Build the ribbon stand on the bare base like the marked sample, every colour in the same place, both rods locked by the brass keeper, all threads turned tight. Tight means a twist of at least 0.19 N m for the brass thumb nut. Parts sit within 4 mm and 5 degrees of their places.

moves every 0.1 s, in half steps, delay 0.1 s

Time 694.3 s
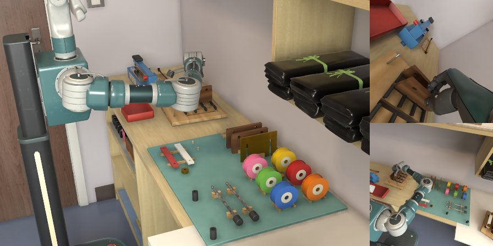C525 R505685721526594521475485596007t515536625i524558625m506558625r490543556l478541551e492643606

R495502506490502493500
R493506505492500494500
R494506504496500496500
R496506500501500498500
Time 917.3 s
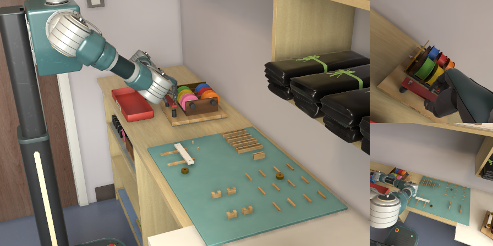C525 R475692709506600499597494525007t515532624i516564625m506545563r490543556l478542551e466641621

hold
hold
R499500502
R502502501
R501502503
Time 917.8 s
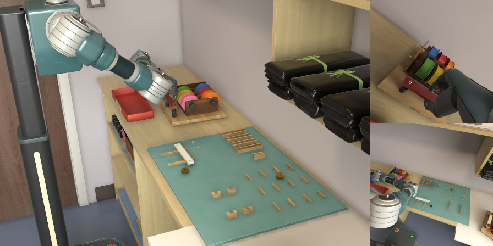C525 R475692709506600499597494525007t515532624i516564625m506545563r490543556l478542551e466641622

R498504504
R496504503
R496504500
R494502499
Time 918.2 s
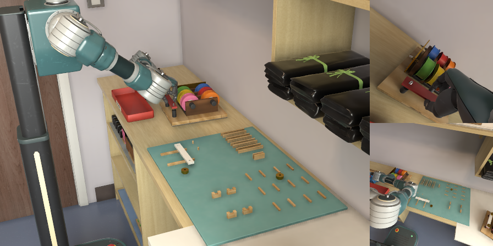C525 R476693709506600499597494525007t515532624i516564625m506545563r490543556l478542551e466642622

R495502497
R496504496
R497504496
R499504497
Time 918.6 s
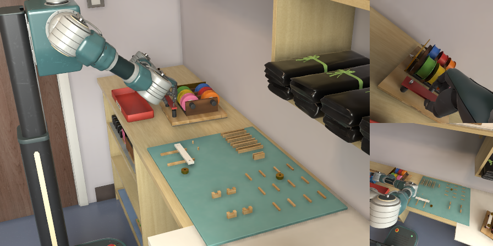C525 R475693709506600499597494525007t515533624i516564625m506545563r490543556l478542551e465642621

R501504498t502512497
R502504501
hold
R499502502
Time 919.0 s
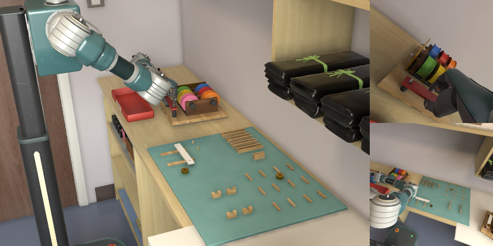C525 R476694709506600499597494525007t515532624i516564625m506545563r490543556l478542551e465642621

R497502501
R496502500
hold
hold
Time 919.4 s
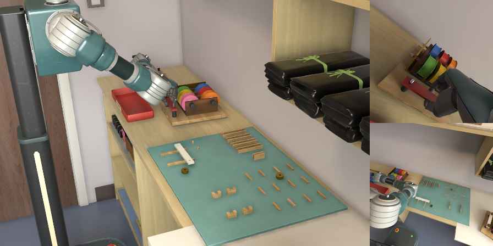C525 R475695709506600499597494525007t515532624i516564625m506545563r490543556l478542551e465642621

Rt502510497i501490497
Rt500504499i500496499
Rt500499500i500501500
Rt500499500i500501500
Rt500498500i500502500
Rt500498500i500502500
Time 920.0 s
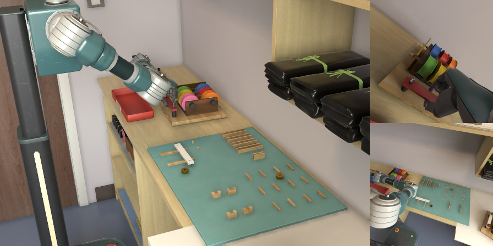C525 R475695709506600499597494525010t515530625i515566626m506545563r490543556l478542551e465642621

Rt500497500i500503500
Rt500496500i500502500m500499503r500498502l500499502
Ri500501500m500499506r500499504l500499503
Ri500499500m500500507r500497504l501498506
